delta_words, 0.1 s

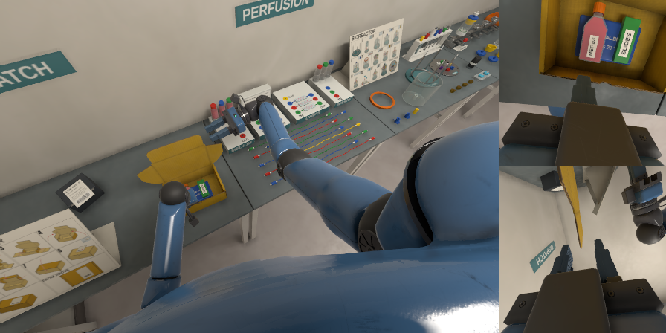R -144 611 511, -88 20 -44, 45 1 -89, 37. L -244 783 297, -10 97 22, 90 0 43, 0. Base. Camera 1668, 0 86 51, 100 0 0

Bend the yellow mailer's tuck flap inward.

R left 2 up 2 tipnear 1 cw 1 tipleft 1 L right 0 open 1 B500500500
